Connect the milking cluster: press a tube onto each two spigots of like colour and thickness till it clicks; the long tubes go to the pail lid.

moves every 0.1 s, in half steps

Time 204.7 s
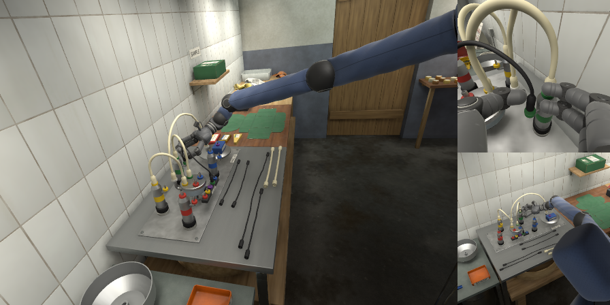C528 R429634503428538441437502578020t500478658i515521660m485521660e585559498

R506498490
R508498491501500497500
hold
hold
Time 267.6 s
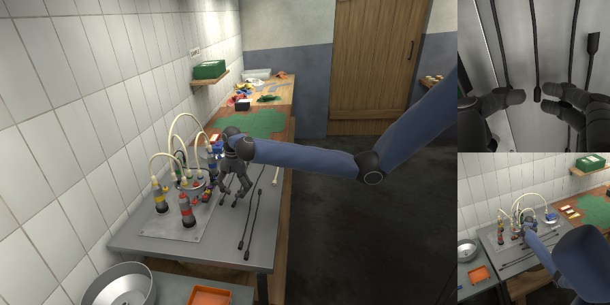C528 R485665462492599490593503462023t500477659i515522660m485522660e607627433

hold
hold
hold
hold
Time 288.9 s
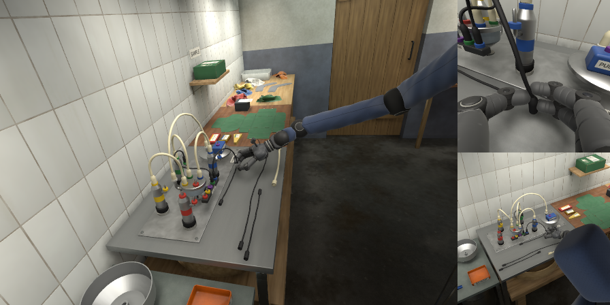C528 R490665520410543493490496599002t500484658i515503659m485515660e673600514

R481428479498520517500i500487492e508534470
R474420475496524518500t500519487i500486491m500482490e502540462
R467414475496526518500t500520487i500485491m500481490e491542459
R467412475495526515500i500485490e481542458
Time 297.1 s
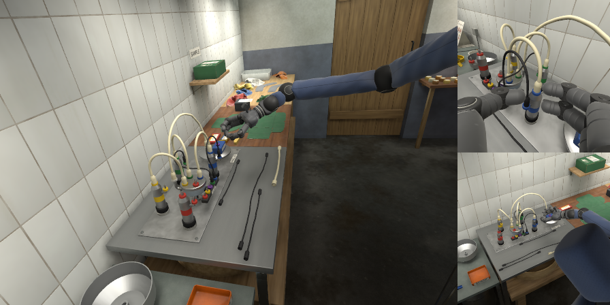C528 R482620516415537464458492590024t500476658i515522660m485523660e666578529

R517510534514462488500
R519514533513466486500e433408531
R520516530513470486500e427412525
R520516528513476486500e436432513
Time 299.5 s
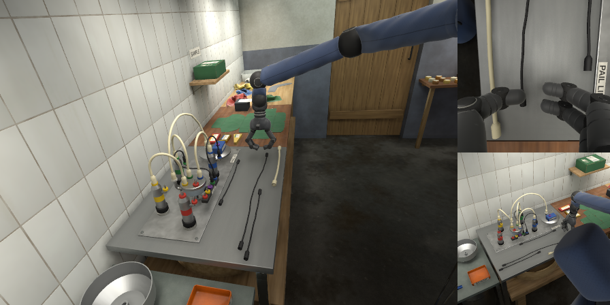C528 R525661550497599486404501529024t500476658i515522660m485522660e627536534

R545526511524498493500
R534524508519498496500
R522522502512500498500
R512510500
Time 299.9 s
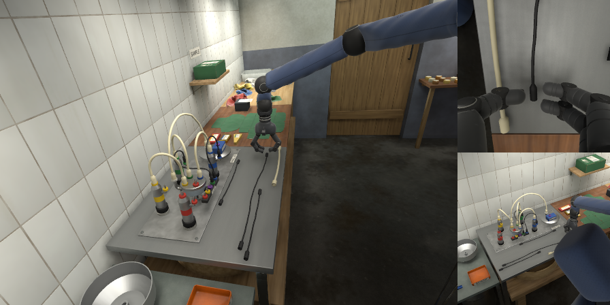C528 R532667552500600500404500529024t500476658i515522660m485522660e632535536

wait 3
R503496498
hold
R503496498
hold
hold
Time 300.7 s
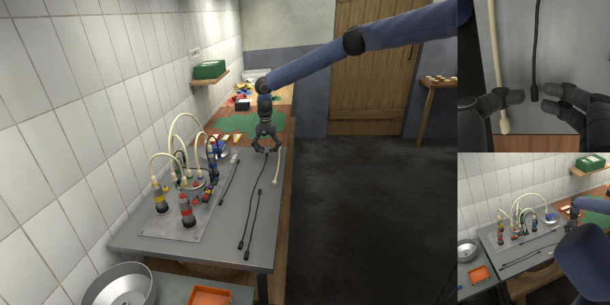C528 R533667552500600500404500529024t500476658i515522660m485522660e632535536

R503496498500498500500
R500508496500490500500
R495522496500480500500
R495532496500482500500
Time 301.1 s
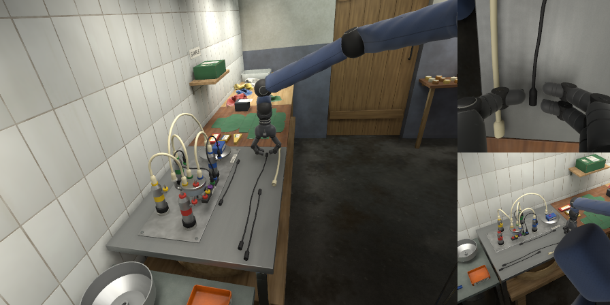C528 R532671552500600499402500519024t500476658i515522660m485522660e630537535

R499530498
R502524496
R503518498
R503510498
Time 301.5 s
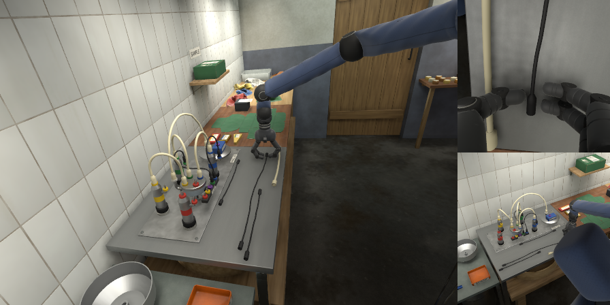C528 R532676552500600499402500518023t500476658i515522660m485522659e628540534

R503506498t500502500i500498500m500498500
R503504498t500504501i500496501m500496501
R503502498
R503500498t500503501i500496501m500496501
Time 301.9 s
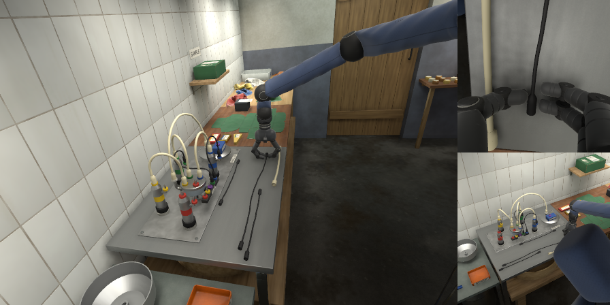C528 R532676552500600500402500518016t500480658i515519660m485518660e628540533

R503500498t500503500i500495500m500496500
Ri500495500m500495500
R503498498t500503500i500495500
Rt500498501i500496501m500501501
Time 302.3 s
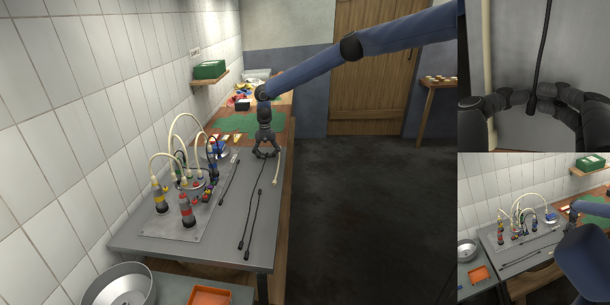C528 R532676552500600500402500518010t500482658i515514660m485515660e628540534

Ri500495500
Ri500495500
R503498498i500495500
Ri500495500
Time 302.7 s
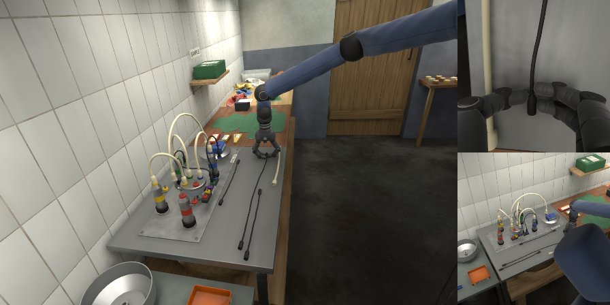C528 R532676552500600499402500518009t500480658i515508660m485516660e628540534

Ri500495500
Ri500495500
Rt500503499i500499499m500499499
Rt500505499i500499499m500497499
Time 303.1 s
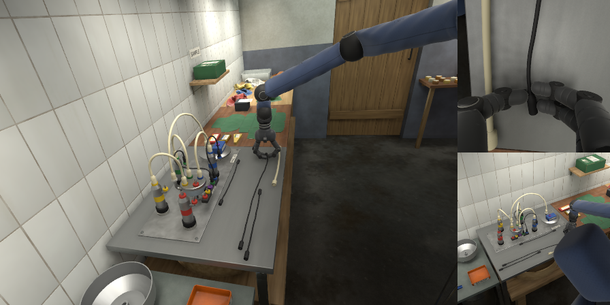C528 R532676552500600499402500518008t500480658i515506660m485516660e628540534

R503496498t500507498i500498498m500495499
R503496498m500495499
R503498498
hold
hold
Rt500505498i500496498
Rm500495498
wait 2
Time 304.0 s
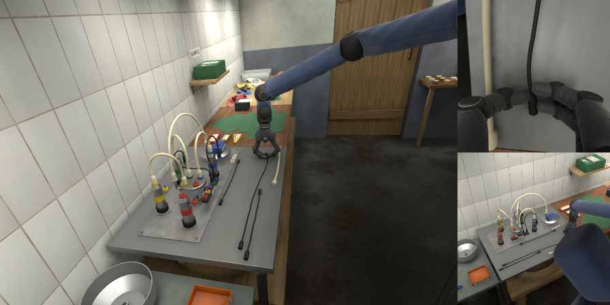C528 R532676552500600500402500518006t500482658i515506660m485515660e629540534

R503494498493494504500t500507496i500494497m500493497
R502492499486490508500t500514493i500489494m500488495
R499486498476488511500t500520487i500484489m500483490
R497480495469486511500t500518489i500486491m500485492
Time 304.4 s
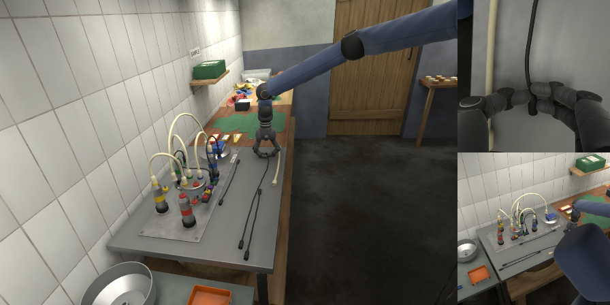C528 R531676552497600493401498513004t500484658i515505660m485515660e630539535

R488470491464490509500t500514492i500489494m500487494
R479464484461496504500t500514492i500489494
R471456473460502502500t500517490i500487492m500484492
R466450464462506506500t500519488i500485490m500482490e415520456
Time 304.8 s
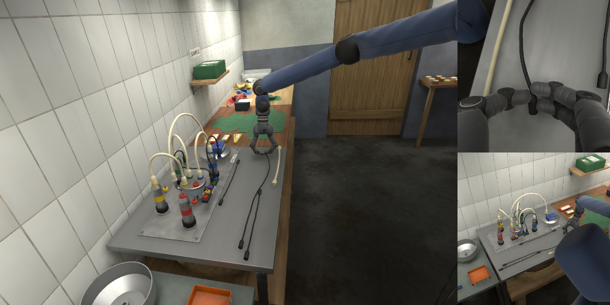C528 R526668548493593463401496509003t500484658i515504659m485515660e622543530

R461444460467506514500t500521486i500484489m500481489e449500476
R461438460470504524500e484496496
R462440457470504528500e504504500
R461442456472504532500
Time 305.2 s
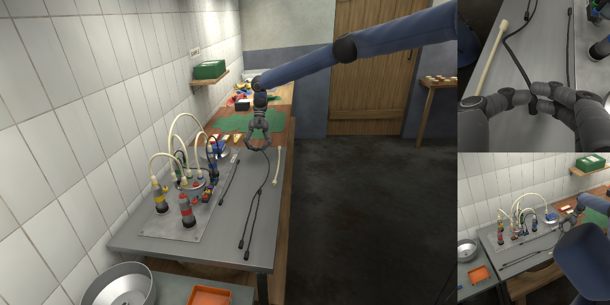C528 R517656540479580444402485515002t500485658i515504659m485515660e622541531

R455446454472506532500
R454446455471508530500
R451448454472510527500
R453448458472512527500
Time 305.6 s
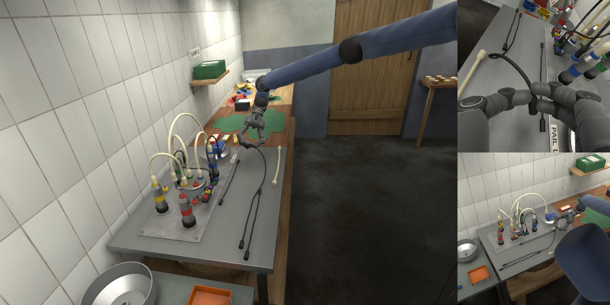C528 R505645531461561431408469524002t500485658i515504659m485515660e629544533

R454448459473514525500
R454450464472516523500i500483490
R453452469471518519500
R455454473470520517500
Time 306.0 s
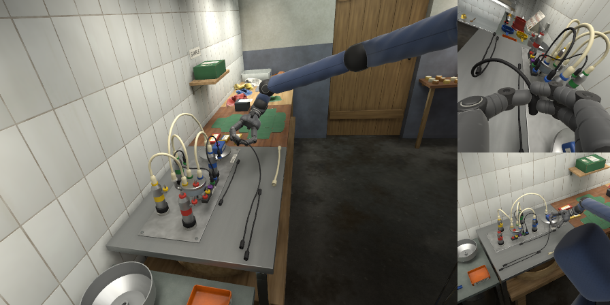C528 R494634524446540426417462540002t500485658i515504659m485514660e635553532

R454456480471522514500i500484489m500480489
R455462486471526514500
R458464494472530511500t500521486
R462468501471532510500
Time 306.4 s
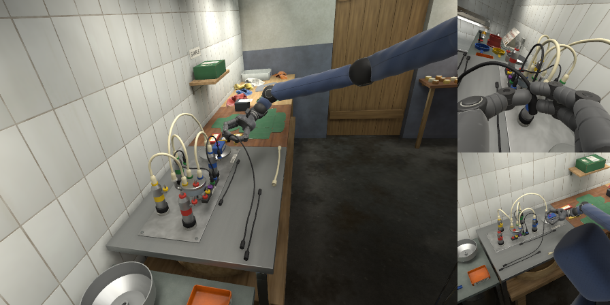C528 R483626521431520431429466561002t500485658i515503659m485514660e641569528

R464472514472534507500
R465480520473538506500
R469486531474540503500
R474492535476542502500
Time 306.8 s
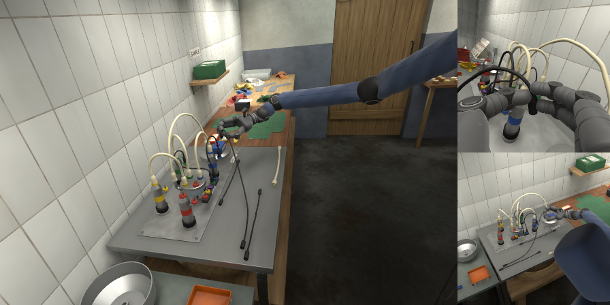C528 R476622525417508445445476580002t500485658i515503659m485514660e648588519

R478498542478544501500e518580443
R481504548479546500500e515576441
R485508550481546499500e508572438
R487514549483544498500e499570434
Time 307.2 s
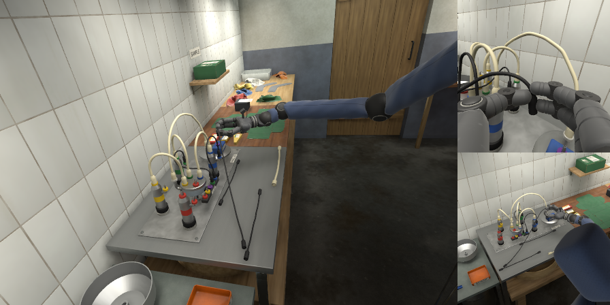C528 R470622538403501476476491597002t500485658i515503659m485514660e653604507

R488518553483546498500e491568432
R490522552484546500500e484562428
R493524545483544503500e476556426
R494526538483542503500
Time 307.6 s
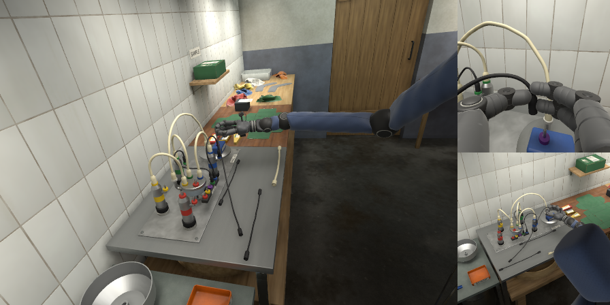C528 R467627550400501506506503600001t500485658i515503659m485514660e652616493

R494526529486538503500
R493520520489532504500
R494518510490524503500
R495514503492518502500
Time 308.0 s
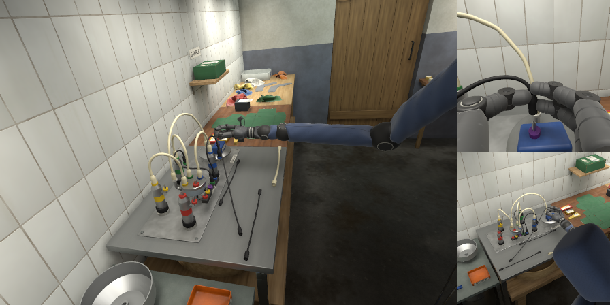C528 R466633556404500528528513595001t500485658i515503659m485514660e646624480

R497508499497512502500t500520487i500485490m500481490
Rt500517490i500487492m500484492
R501494497500502500500t500514492i500490494m500487493
Rt500511495i500492496m500489495
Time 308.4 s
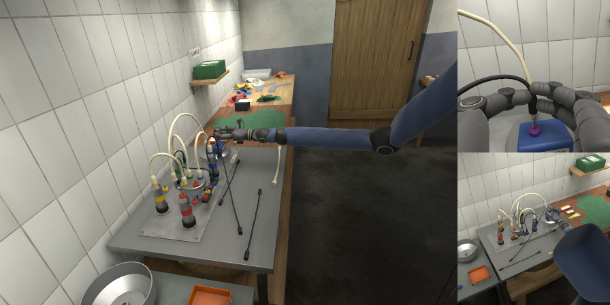C528 R465634556406500533532514593002t500484658i515503660m485514661e645626476

R502494496
Rt500511494
hold
hold
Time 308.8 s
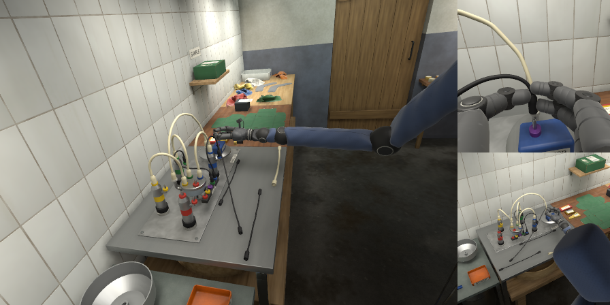C528 R465634556406500533533514593003t500484659i515504660m485515662e645626476

hold
hold
R502498496502500499500
R504502495505500497500
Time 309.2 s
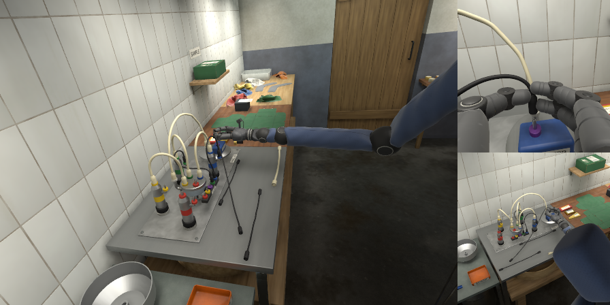C528 R465634556406500533533514593003t500484659i515504660m485515662e645626476

R504504495507500496500
R504504495507500496500
R505506497
R503506498
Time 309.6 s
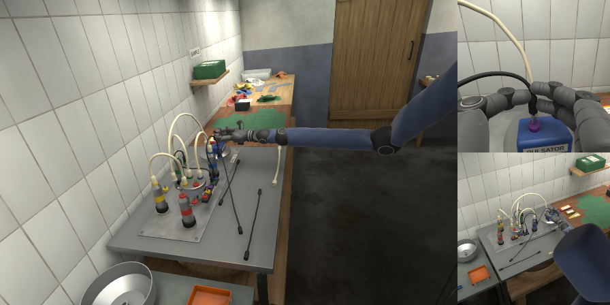C528 R465636555406501533533509594003t500484659i515504660m485515662e645626477

R503506498
R501504497
R503506498
R503506498
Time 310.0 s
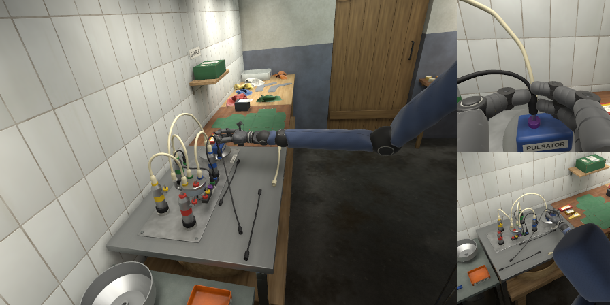C528 R465638555406501533533509594003t500484659i515504660m485515662e645626477

R503510498
R501508497
R501512497t500514492i500490494m500487493
R502514499t500516491i500488493m500485492
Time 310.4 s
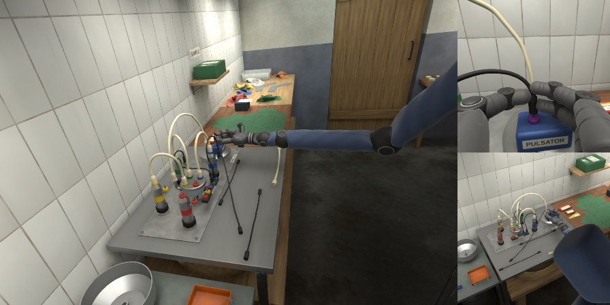C528 R466640555406501533533509594003t500484659i515504660m485515662e645626476

R502512499t500518489i500486491m500483491
R502514499t500520488i500485490m500482490
R501518497t500522485i500483488m500480488
R501522497
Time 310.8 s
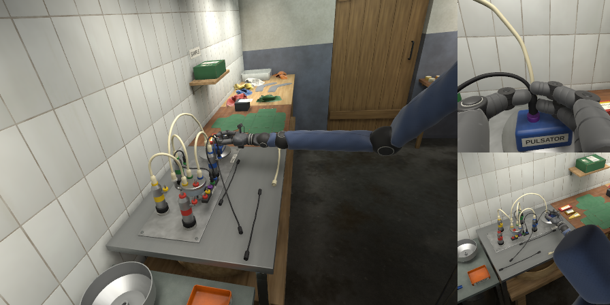C528 R466641555406501533533509594002t500485659i515503660m485514661e644626476

R501524497t500522485
R502524499t500521486i500484489m500481489
R502524499t500519488i500486490m500482490
R501528497t500517490i500487492m500484492
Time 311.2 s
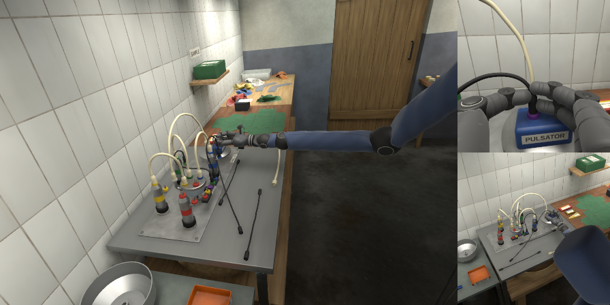C528 R466642555406501533533509594002t500485659i515503660m485514661e643626476

R501532497t500515491i500489493m500486493
R501534497t500512493i500491494m500488494
R501538497t500510494i500493495m500490495
R501542497t500508496i500495497m500492496
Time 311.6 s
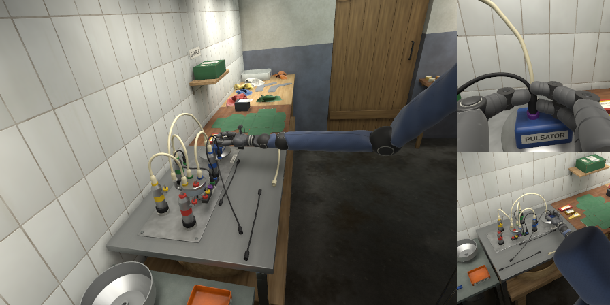C528 R466642555406500533533510594003t500483659i515503660m485514661e643626476

R499500498500500500500t500506498i500496498m500494498
R499496498
Rt500506498i500497498m500495498
R501500497502500499500
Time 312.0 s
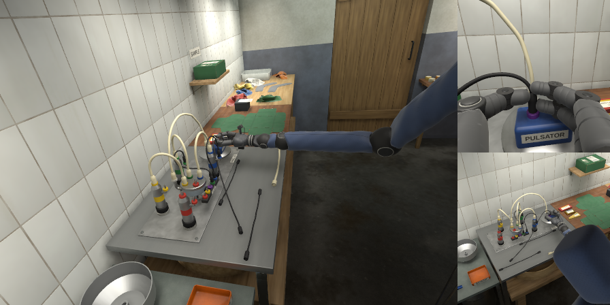C528 R466643555406501533533510594004t500483659i515504661m485514661e644627475

hold
R499500498
hold
R501494497
R501490497
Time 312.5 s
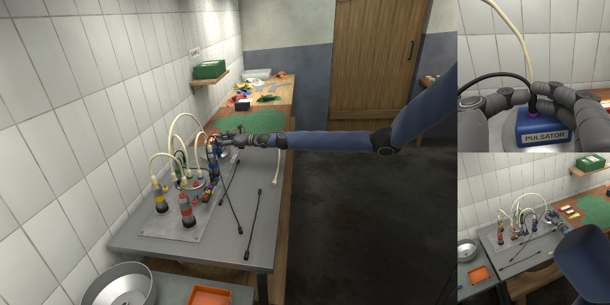C528 R466642555406502533533509594004t500483659i515505661m485515661e644627475

R499488498
hold
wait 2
R503494498500500500500
hold
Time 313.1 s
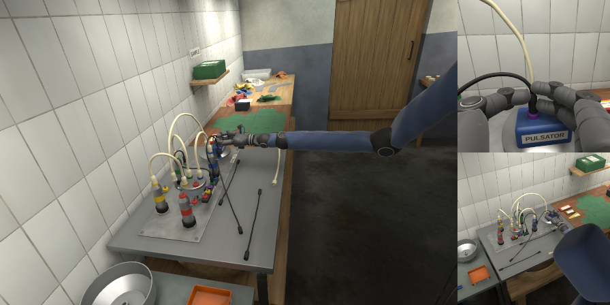C528 R466642555406502533533509594004t500483659i515505661m485515661e645627475

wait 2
Ri500496497
R501492497t500502498i500501498m500498498
R499492498501500502500t500496499i500511498m500504498
R499492498t500493500i500516499m500508499
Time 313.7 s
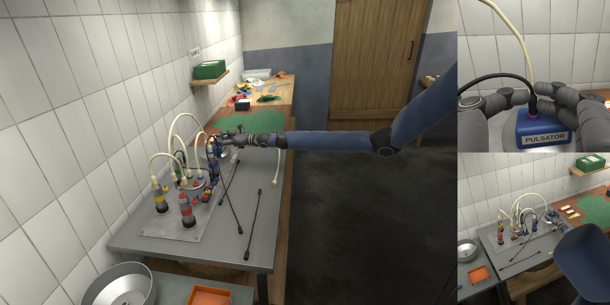C528 R466642555406501533533509594009t500482658i515511660m485517660e645627475

Rt500492500i500515500
Rt500495500m500505500
Rt500498500
Ri500501500
hold
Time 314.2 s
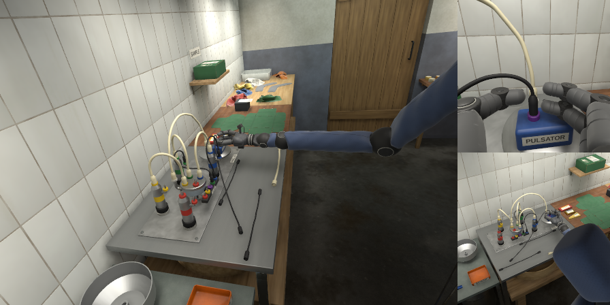C528 R465641555406501533533509594025t500475659i515523660m485523660e644627475

hold
R505494497
R507492496
R510490494
R515486494
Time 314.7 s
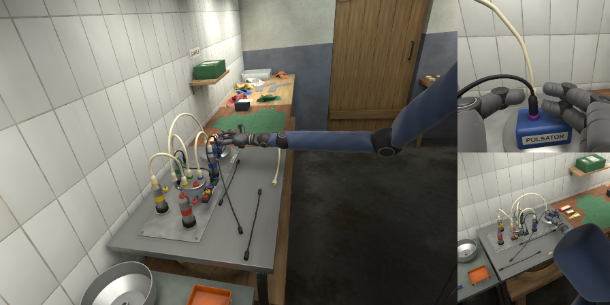C528 R466641555406501533533509594025t500475659i515523660m485523660e645627475

R520484491
R526482490
R530478488
R537472484497502499500
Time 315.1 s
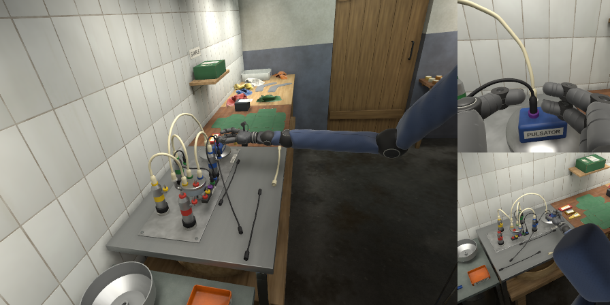C528 R471638553406501533533509594025t500475659i515523660m485523660e651629475

R544468480494506497500
R555460471490510494500
R564452463487512494500e551524473
R571448455483514494500e552526466
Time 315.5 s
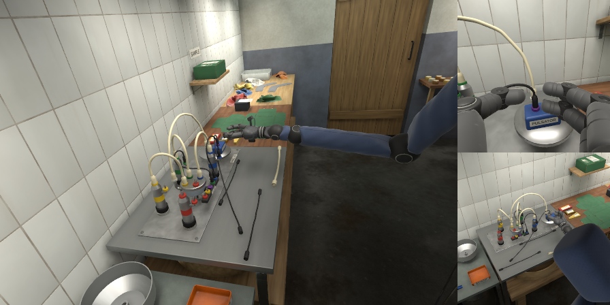C528 R482631548408508538539514591025t500475659i515523660m485523660e662634469

R572446452480518493500t500499500i500501500m500501500e542526457
R569450447479518491500
R566452442477518492500t500497500i500503500m500503500
R563454437475518493500
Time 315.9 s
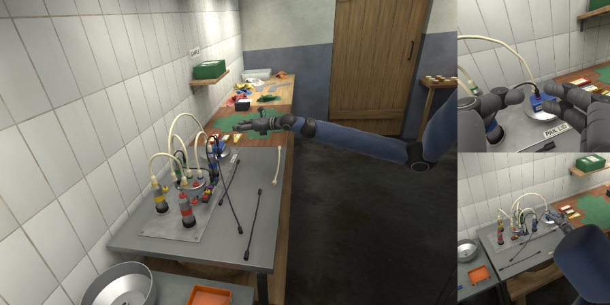C528 R497621537414520547551525582027t500474659i515524660m485524660e671640459

R561454433474518494500t500497500i500504500m500503500e506520446
R558456428474516494500t500497500i500504500m500503500
R556458424472514495500t500497500m500503500
R553460419472514495500t500496500i500504500m500504500e486516443
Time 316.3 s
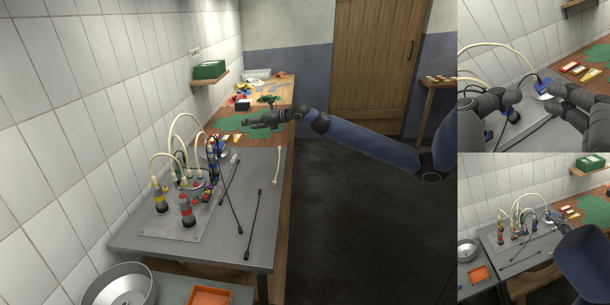C528 R510612523421534551561537570035t500471659i515528660m485528660e672644446

R548464415470514496500e484512452
R542470412470512496500t500496500i500504500m500504500e481510458
R536474406470510496500i500502500e483506470
R529480410470508496500e487498498
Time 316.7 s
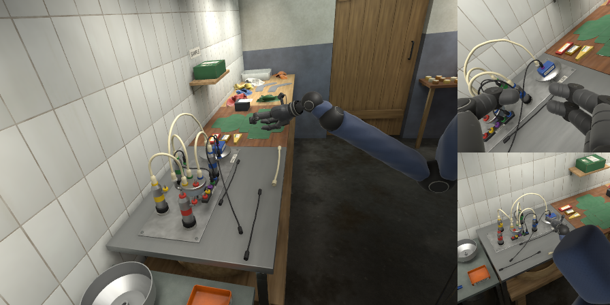C528 R519606505426546549568549555043t500466658i515532660m485532660e670647437

R521484412473506497500e496490534
R514490411473506497500
R508496408473504497500
R501504401472502495500
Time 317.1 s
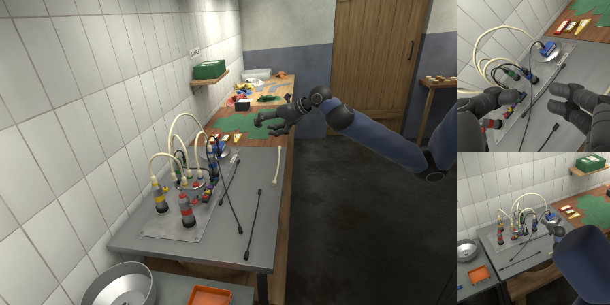C528 R523605486429557542571557541044t500466659i515532660m485533660e672642452

R495512395474502494500
R487522392473502493500e464476550
R478528393472500491500e447508472
R468536387471500489500e438530427
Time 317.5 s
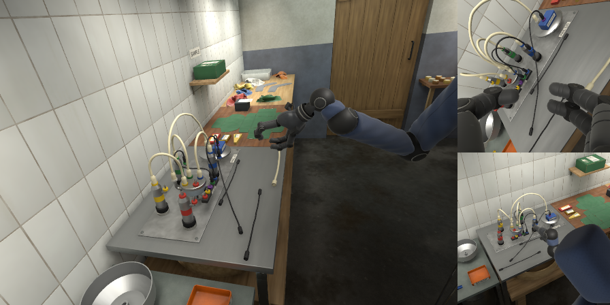C528 R522611465433567531574561528044t500466659i515532660m485533660e667633472

R464542392475500489500e437530418
R461550400476500486500e438534404
R458556406475502484500e438532399
R457560412477504483500e437526405
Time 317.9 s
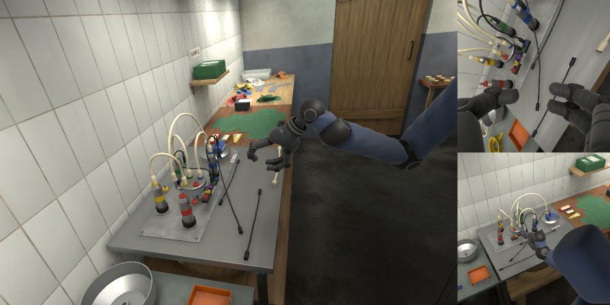C528 R515621446439576521579558518044t500466659i515532660m485533660e655637461

R454564416479504480500
R454566423481506479500
R456566431480508477500
R460564438482510476500
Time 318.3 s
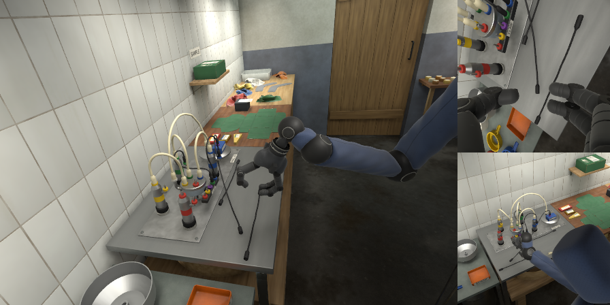C528 R504638427454588510589545505044t500466659i515532660m485533660e641638446

R462558446485512474500
R470548460488514475500
R478540469487512477500
R485528481489510481500
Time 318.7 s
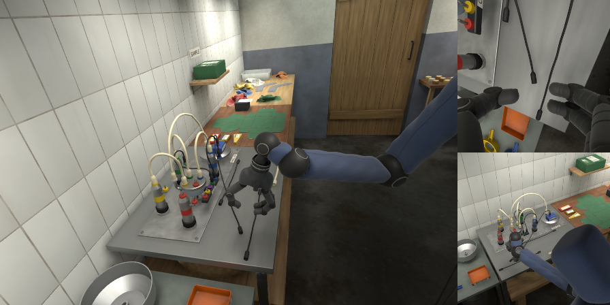C528 R497649418472596505596528493044t500466659i515532660m485533660e628636438

R491518489494510485500
R498506497498506492500
hold
R503496498
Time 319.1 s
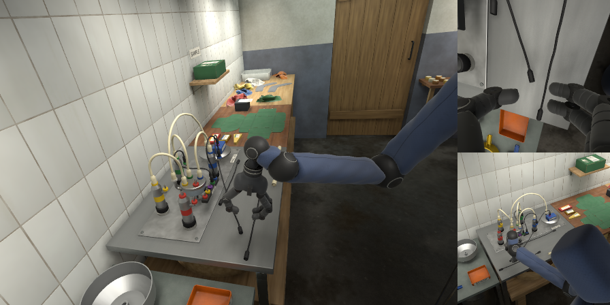C528 R496653416479598503597521488044t500466659i515532660m485533660e624634437

hold
R502496499t500502500i500495500m500496500
R496498505502492499500t500510500m500489500
R491504512502484496500t500507500i500495500m500494500
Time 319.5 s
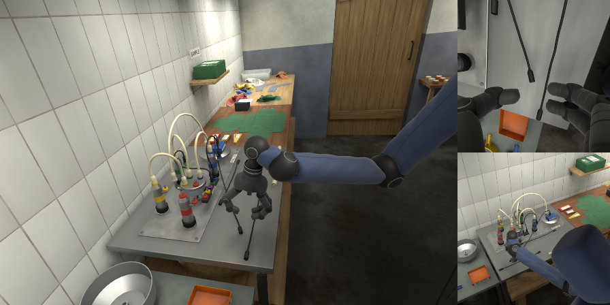C528 R496653417479598503597521490037t500469659i515529660m485529660e623634436

R484522521502480492500i500495500m500495500
R479538524502476487500t500502500i500495500m500497500
R481544520501476486500i500495500
R487542514502478487500t500503500m500498500
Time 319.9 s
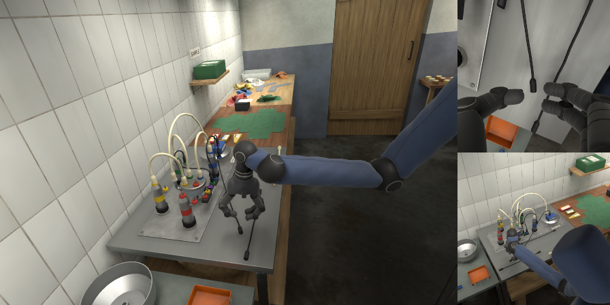C528 R491660421488599501599512507027t500474659i515523660m485523660e619634430

R493538511501484490500t500500499i500498499m500498499
R497532506501488495500t500505498i500495498m500495498
R500518500501494497500t500500499i500499499m500499499
Rt500504499i500497499m500497499
